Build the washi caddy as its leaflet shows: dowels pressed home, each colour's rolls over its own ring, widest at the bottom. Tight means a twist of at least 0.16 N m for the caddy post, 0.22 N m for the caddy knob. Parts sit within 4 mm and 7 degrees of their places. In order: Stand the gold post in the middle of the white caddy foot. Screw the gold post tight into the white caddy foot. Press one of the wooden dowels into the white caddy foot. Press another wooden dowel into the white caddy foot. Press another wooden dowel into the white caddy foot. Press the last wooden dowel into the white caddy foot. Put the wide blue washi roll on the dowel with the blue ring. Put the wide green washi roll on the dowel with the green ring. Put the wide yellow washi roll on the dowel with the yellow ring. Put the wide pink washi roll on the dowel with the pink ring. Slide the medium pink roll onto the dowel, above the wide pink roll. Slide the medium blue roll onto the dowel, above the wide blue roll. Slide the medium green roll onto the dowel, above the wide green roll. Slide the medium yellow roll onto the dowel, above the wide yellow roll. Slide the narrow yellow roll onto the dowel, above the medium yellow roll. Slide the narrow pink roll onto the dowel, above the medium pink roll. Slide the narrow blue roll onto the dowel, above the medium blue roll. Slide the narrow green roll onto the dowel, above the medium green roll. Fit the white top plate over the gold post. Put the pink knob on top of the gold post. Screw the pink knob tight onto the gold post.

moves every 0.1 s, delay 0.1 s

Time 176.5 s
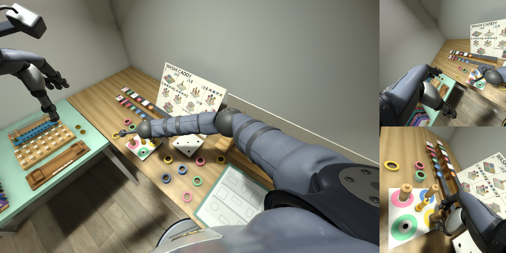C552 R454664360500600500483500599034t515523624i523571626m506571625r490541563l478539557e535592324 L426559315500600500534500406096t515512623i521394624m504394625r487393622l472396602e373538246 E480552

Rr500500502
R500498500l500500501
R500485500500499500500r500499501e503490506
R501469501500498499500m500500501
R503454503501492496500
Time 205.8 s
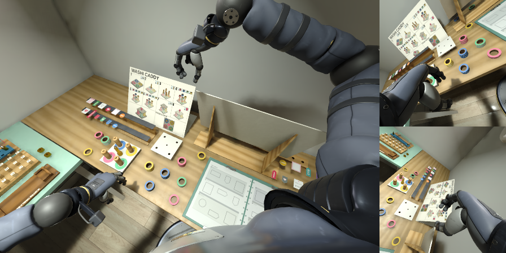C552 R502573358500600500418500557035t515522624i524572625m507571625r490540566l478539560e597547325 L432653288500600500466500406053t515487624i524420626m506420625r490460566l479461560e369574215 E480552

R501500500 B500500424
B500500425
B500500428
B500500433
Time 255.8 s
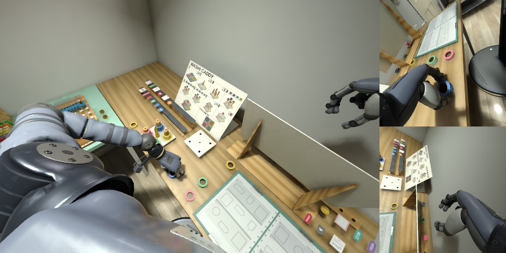C552 R600572313500600500491500600035t515522624i524572625m507571625r490540566l478539560e636547219 L482676315500600500407500537037t516479624i524427625m506426625r490460561l479461555e400580316 E530552

L494465517
L490463528r500499497l500499498
L487463538
L484467545
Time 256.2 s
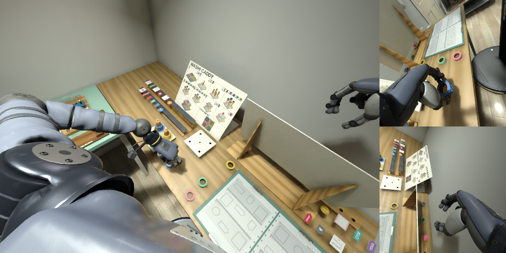C552 R600572313500600500491500600035t515522624i524572625m507571625r490540566l478539560e636547220 L479661325500600500407500537037t515479624i524427625m506426625r491459558l479460553e396571315 E530552

L482473549m500506499r499499499l500499499
L482482552
L481490554
L481497555r500499499l500499499e513506513
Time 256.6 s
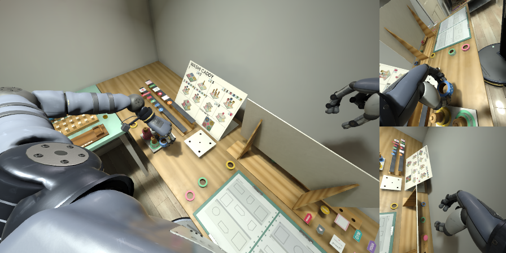C552 R600572313501600500491500600035t515522624i524572625m507571625r490540566l478539560e636547220 L471650347501600500407501537037t515479624i524427625m506426625r490458557l478459552e394566315 E530552

L480500556e517510515
L480500556
L481501553
L484500545
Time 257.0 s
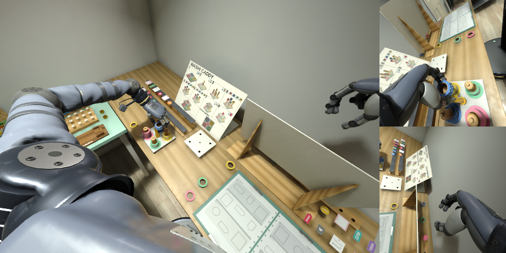C552 R600573313501600500491500600035t515522624i524572625m507571625r490540566l478539560e636547219 L462650371501600499407501538037t515479624i524427625m506426625r490458556l478458551e401571321 E530552

L488500533
L493500519
hold
hold
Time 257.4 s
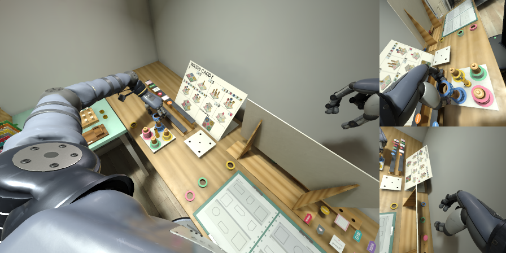C552 R600573313501600500491500600035t515522624i524572625m507571625r490540566l478539560e636547219 L458650383501600499407501537037t515479624i524427625m506426625r490458556l478458551e410576327 E530552

hold
L499502500
L499511501
L499520502
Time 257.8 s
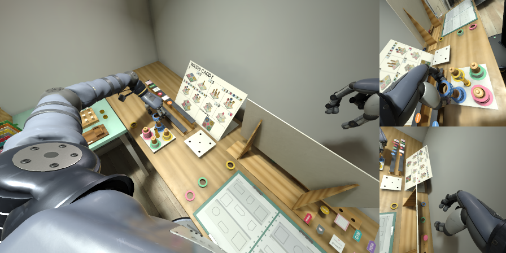C552 R600572313501600500491500600035t515522624i524572625m507571625r490540566l478539560e636547220 L458652383500600500407500537037t515479624i524427625m506426625r490458556l478458551e411577328 E530552

L499526501500500501500
L500527500
L500524500
L500520499t501492499i500504500m500504499
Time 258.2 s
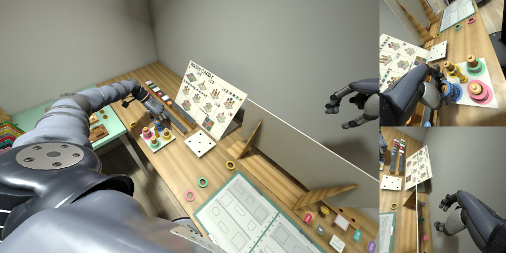C552 R600573313501600500491500600035t515522624i524572625m507571625r490540566l478539560e636547219 L457662384500600500407500537037t515479624i524427625m506426625r490458556l478458551e415581328 E530552

L500511500t500497500i500501500m500502500
Lt500501500i500499500m500499500
Lt500502500i500498500m500498500
L500500499t500503500i500496500m500496500
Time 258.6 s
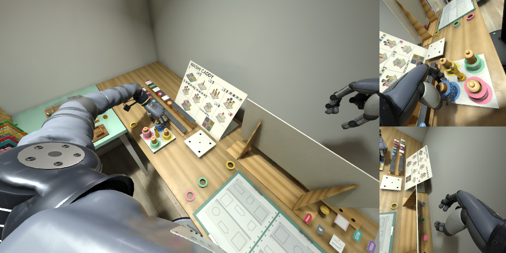C552 R600573313501600500491500600035t515522624i524572625m507571625r490540566l478539560e636547219 L457666384500600500407500537041t515481624i524426625m506425625r490458556l478458551e418584329 E530552

Lt500504500i500495500m500496500
Lt500505500i500495500m500495500r500500503l501502502
Li500496500r500501504l500501503
Lt500503500r500502507l501502506
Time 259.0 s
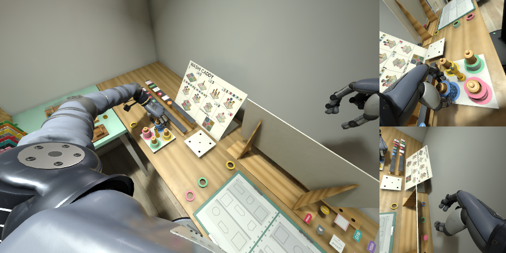C552 R600573313500600500491500600035t515522624i524572625m507571625r490540566l478539560e636547219 L458666384499600500407500537050t515486624i524421625m506420625r490458558l478459553e418584329 E530552

Lr500500504l500501503
Lr500500504l501502503
Lr500500502l500501503
Lr500500502
Lr500500502
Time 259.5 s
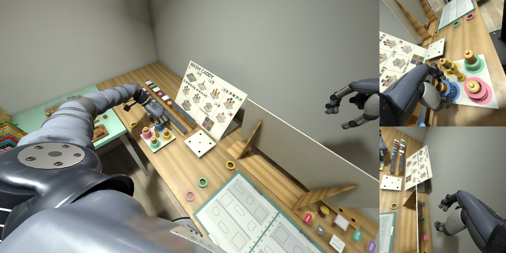C552 R600573313501600500491500600035t515522624i524572625m507571625r490540566l478539560e636547219 L458666384499600500407500537053t515487624i524420625m506419625r490459564l479461558e418584329 E530552

hold
L500498500r500501501
L500487500r500501501e493490500
L500475500e487483499
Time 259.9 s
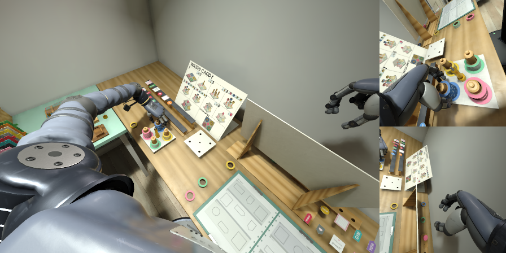C552 R600573313500600500491500600035t515522624i524572625m507571625r490540566l478539560e636547219 L457664384499600500407500537053t515487624i524420625m506419625r490460566l478461559e417582329 E530552

L502469497
L507471491
L516480480500501499500
L524491468
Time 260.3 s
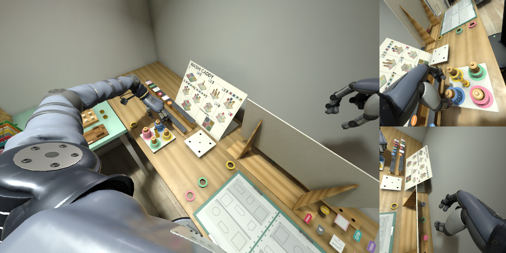C552 R600572313500600500491500600035t515522624i524572625m507571625r490540566l478539560e636547220 L460653381500600500407499538053t515487624i524420625m506419625r490460566l478461559e411577327 E530552

L531499458500501500500
L536503452500502500500
L538505450e493496495
L538505450499501499500e497498498
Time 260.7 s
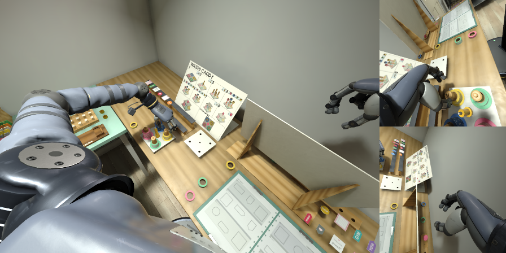C552 R600573313500600500491500600035t515522624i524572625m507571625r490540566l478539560e636547220 L476653359499600501408499540053t515487624i524420625m506419625r490460566l478461559e404573323 E530552

L538505451500502499500
L538506450
L537505450499502500500
L537504451
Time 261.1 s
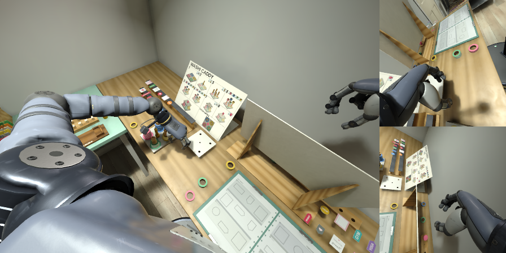C552 R600573313501600500491500600035t515522624i524572625m507571625r490540566l478539560e636547219 L491655340500600501409499542053t515487624i524420625m506419625r490460566l478461559e404575323 E530552

L538505451500501499500
L538505451500502499500e521516509
L537505451
L534504455500501500500
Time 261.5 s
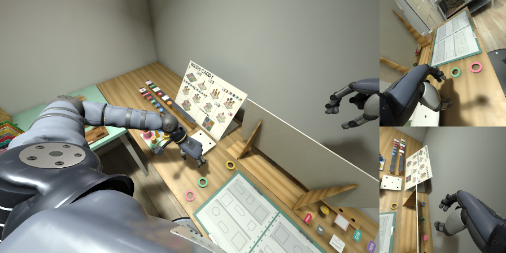C552 R600572313501600500491500600035t515522624i524572625m507571625r490540566l478539560e636547220 L507657319500600500410500544053t515487624i524420625m506419625r490460566l478461559e411581326 E530552

L527503465500501500500
L518502476
L509501487
hold
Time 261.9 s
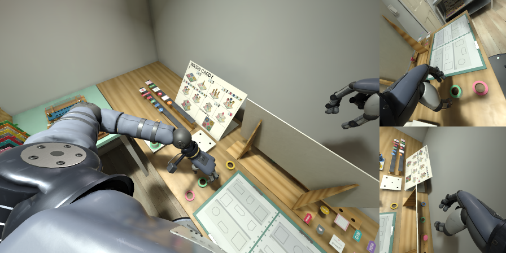C552 R600572313500600500491500600035t515522624i524572625m507571625r490540566l478539560e636547220 L518659305500600500411500545053t515487624i524419625m506419625r490460566l478461559e421590328 E530552

hold
hold
L501513501
L502526501
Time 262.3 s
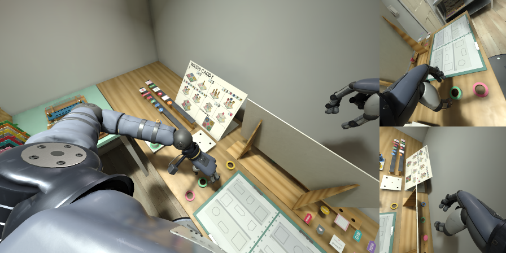C552 R600572313501600500491500600035t515522624i524572625m507571625r490540566l478539560e636547219 L518659305500600500411500545053t515487624i524419625m506419625r490460566l478461559e422590328 E530552

L501532500
L500533500t500499500
L499531500t500495500i499503500m500503500r500500499
L499525500t500498500i500502500m500502500r499500500
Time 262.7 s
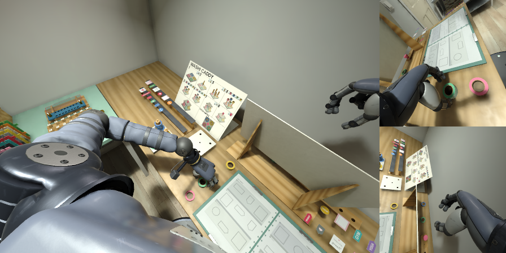C552 R600573313500600500491500600035t515522624i524572625m507571625r490540566l478539560e636547219 L518673305500600500411500545053t515487624i524420625m506419625r490460566l478461559e424596326 E530552

L500514500t500496500i500503500m500502500r500500499
L500505500t500501500i500501500r500500501
hold
Lt500501500
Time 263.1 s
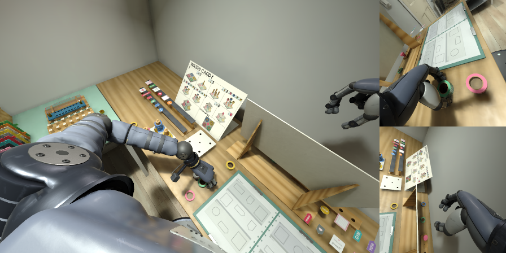C552 R600572313500600500491500600035t515522624i524572625m507571625r490540566l478539560e636547220 L518679305500600500411500545047t515484624i524422625m506421625r490460566l478461559e426598324 E530552

Lt500496500i500504500m500504500
Lt500495500i500505500m500505500
Lt500495500i500505500m500505500
Lt500496500i500505500m500505500
Lt500501500i500501500m500505500
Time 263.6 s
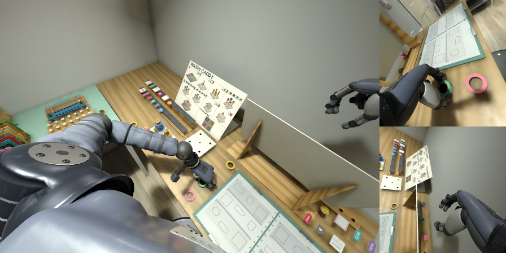C552 R600572313500600500491500600035t515522624i524572625m507571625r490540566l478539560e636547220 L518679305500600500411500545040t515481625i524427626m506427626r490460566l478461559e426598324 E530552

Lt500498500i500501500m500501500
Lt500493499i500502499m500502499r500500498
Lt501487498i499505499m500503498r500500497l501499497
Lt501491498i499504499
Lt501491499i499505500m500504499r500500497
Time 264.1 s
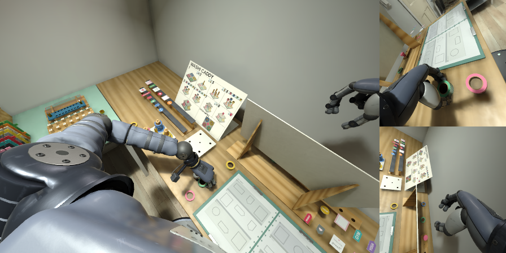C552 R600572313500600500491500600035t515522624i524572625m507571625r490540566l478539560e636547219 L518679305500600500411500545038t515480624i524427625m506427625r490460564l479461558e426598324 E530552

L500498500i499506499m500505499r500500497l501500498
L500487500t500491499l500500498
L498476502r500500497l500500498
L489473509t500490498i500505499r500500497l500500498
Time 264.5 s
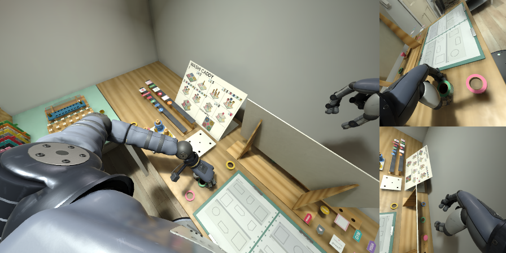C552 R600573313500600500491500600035t515522624i524572625m507571625r490540566l478539560e636547219 L518675305500600500411500545038t515480625i524428625m506428625r490460561l479460555e424596325 E530552

L478476517t501489498l500499498
L466481527r500499497l500499498
L456484535t501488498i499506499m500505499l500499498
L452485539
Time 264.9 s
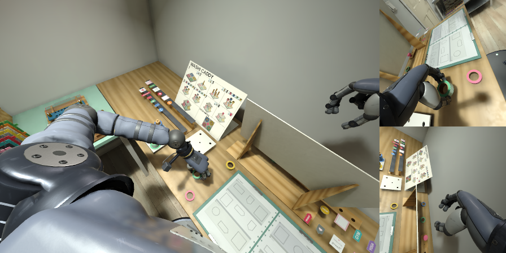C552 R600573313500600500491500600035t515522624i524572625m507571625r490540566l478539560e636547220 L509666312500600500411500545037t515480624i524428625m506428625r490460558l478460553e416588325 E530552

L452486540r500499499l500499499
L452487539t501488498
L452486539
L452486539r499499499
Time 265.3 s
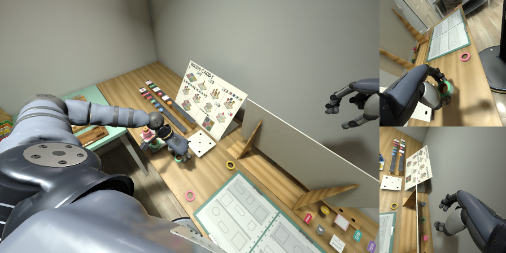C552 R600572313500600500491500600035t515522624i524572625m507571625r490540566l478539560e636547220 L485659332500600500411500545037t515480624i524428625m506428625r490458557l478458551e400572319 E530552

L452486539
L452487538
L455487536
L465490528
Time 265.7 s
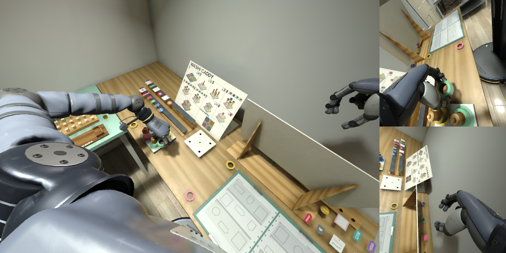C552 R600572313500600500491500600035t515522624i524572625m507571625r490540566l478539560e636547219 L467653347500600500411500545037t515480624i524428625m506428625r490458556l478458551e395567316 E530552

L477493519
L488496510
hold
L500500500
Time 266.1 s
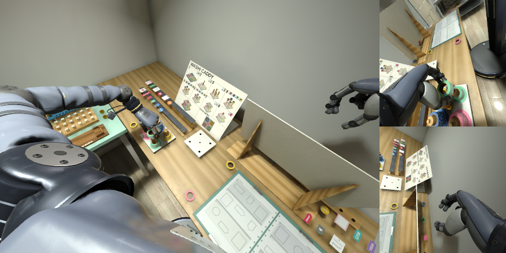C552 R600572313501600500491500600035t515522624i524572625m507571625r490540566l478539560e636547219 L456650356500600500411500545037t515480624i524428625m506428625r490458556l478458551e394565315 E530552

hold
L500502499
L500511499e503502503
L501520499e507506507
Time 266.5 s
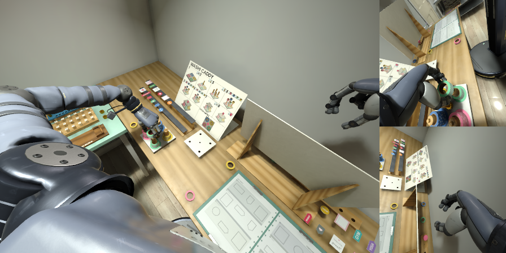C552 R600572313501600500491500600035t515522624i524572625m507571625r490540566l478539560e636547220 L455651356500600500411500545037t515480624i524428625m506428625r490458556l478458551e394565315 E530552

L501525500
L500527500
L500525500
L500520500t501491498i499505499m500504499r500499500
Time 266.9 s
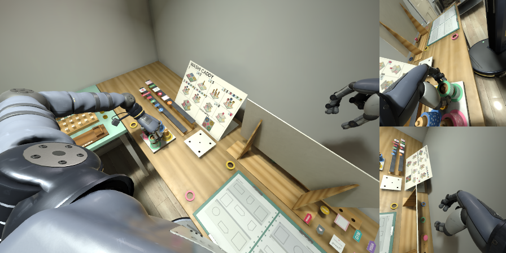C552 R600573313500600500491500600035t515522624i524572625m507571625r490540566l478539560e636547219 L455662355500600500411500545037t515480624i524428625m506428625r490458556l478458551e397569317 E530552

L500511499t500497500i500502500m500501500
Lt500501500i500499500m500499500r500501500
Lt500502500i500498500m500498500r500501500
Lt500503500i500496500m500496500
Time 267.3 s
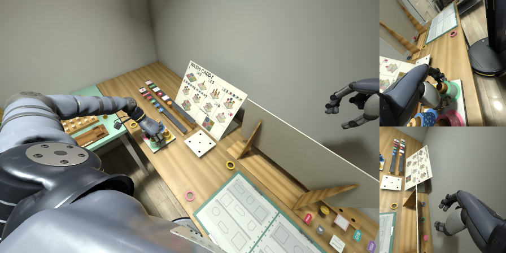C552 R600573313501600500491500600035t515522624i524572625m507571625r490540566l478539560e636547219 L456666355500600500411500545040t515482625i524427626m506427626r490458556l478458551e399572318 E530552

Lt500504500i500496500m500495500
Lt500505500i500494500m500493500r500500503l500502504
Lr500501504l500501503
Lr500501507l501502506
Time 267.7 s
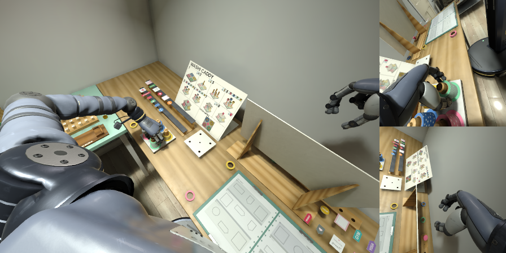C552 R600573313501600500491500600035t515522624i524572625m507571625r490540566l478539560e636547219 L456666355500600500411500545050t515486625i524422625m506421626r490458558l478459553e399572318 E530552

Ll501500503
Lr500501504l500500503
Lr500500502l500500502
Lr500500502
Lr500500502
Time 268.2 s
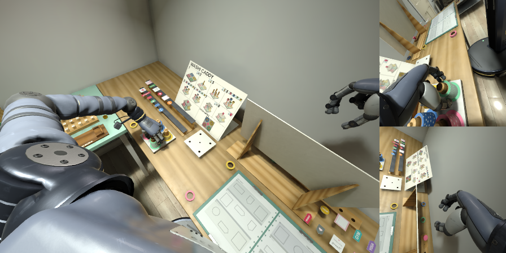C552 R600573313501600500491500600035t515522624i524572625m507571625r490540566l478539560e636547219 L456666355500600500411500545053t515487625i524420625m506419626r490460564l478460558e399572318 E530552

Ll501500501
L500498500
L500486500
L502472499500498500500
L510459495500490500500
